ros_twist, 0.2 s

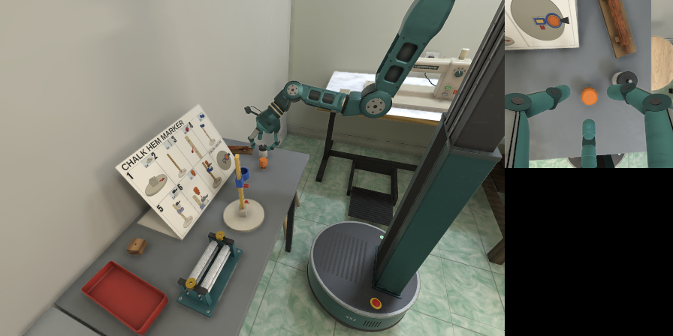R 522 82 908, 33 -4 -94, -48 -87 -13, 54, tips 0 -36 152, 30 18 153, -31 18 153. Base. Camera 165 836 1462, 37 -68 -63, -90 -43 -5

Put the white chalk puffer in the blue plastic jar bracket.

twist: {linear: {x: 0.027, y: -0.167, z: -0.091}, angular: {x: -0.35, y: 0.01, z: -0.10}}
gripper: {position: 0.054}
thumb: {thumb_x: 0.000, thumb_y: 0.000, thumb_z: 0.000}
index: {index_x: 0.000, index_y: 0.000, index_z: 0.000}
middle: {middle_x: 0.000, middle_y: 0.000, middle_z: 0.000}
cmd_vel: {linear: {x: 0.000, y: 0.000}, angular: {z: 0.00}}
